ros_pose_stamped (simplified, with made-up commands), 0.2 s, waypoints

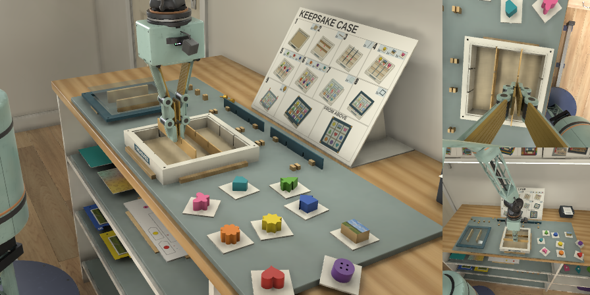R 103 -559 73, 0 -1 -100, -77 64 -1, 2. Base. Camera -879 -1059 546, 84 33 -43, 37 -93 0
pose: {position: {x: 0.1034, y: -0.5589, z: 0.0733}, orientation: {x: -0.426, y: 0.905, z: -0.004, w: 0.000}}
gripper: {position: 0.0019}
base: {forward: 0.0000, left: 0.0000, turn_left: 0.000}

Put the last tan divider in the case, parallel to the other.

pose: {position: {x: 0.1034, y: -0.5589, z: 0.0643}, orientation: {x: -0.426, y: 0.905, z: -0.004, w: 0.000}}
gripper: {position: 0.0000}
base: {forward: 0.0001, left: 0.0001, turn_left: 0.000}
